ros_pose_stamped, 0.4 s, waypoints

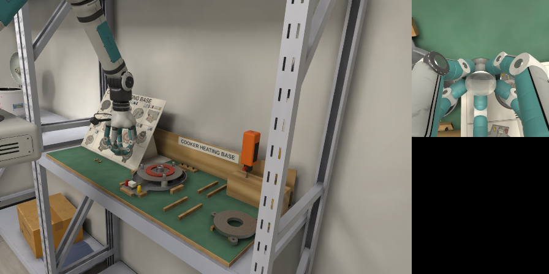R 520 122 105, -1 0 -100, 89 45 -1, 32, tips 0 -24 146, 23 -8 146, 14 19 146, -14 19 146, -22 -7 146. Base. Camera -56 -703 451, 77 58 -28, 62 -78 6
pose: {position: {x: 0.5204, y: 0.1225, z: 0.1055}, orientation: {x: -0.523, y: -0.852, z: 0.001, w: 0.006}}
gripper: {position: 0.0317}
thumb: {thumb_x: 0.0000, thumb_y: -0.0241, thumb_z: 0.1460}
index: {index_x: 0.0231, index_y: -0.0079, index_z: 0.1463}
middle: {middle_x: 0.0142, middle_y: 0.0195, middle_z: 0.1457}
ring: {ring_x: -0.0135, ring_y: 0.0190, ring_z: 0.1460}
little: {little_x: -0.0221, little_y: -0.0073, little_z: 0.1462}
base: {forward: 0.0000, left: 0.0000, turn_left: 0.000}

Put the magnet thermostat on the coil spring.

pose: {position: {x: 0.5534, y: 0.0170, z: 0.1048}, orientation: {x: -0.487, y: -0.873, z: 0.002, w: 0.000}}
gripper: {position: 0.0173}
thumb: {thumb_x: 0.0000, thumb_y: -0.0165, thumb_z: 0.1426}
index: {index_x: 0.0112, index_y: -0.0040, index_z: 0.1403}
middle: {middle_x: 0.0074, middle_y: 0.0108, middle_z: 0.1410}
ring: {ring_x: -0.0077, ring_y: 0.0101, ring_z: 0.1411}
little: {little_x: -0.0101, little_y: -0.0034, little_z: 0.1399}
base: {forward: -0.0002, left: 0.0000, turn_left: 0.000}
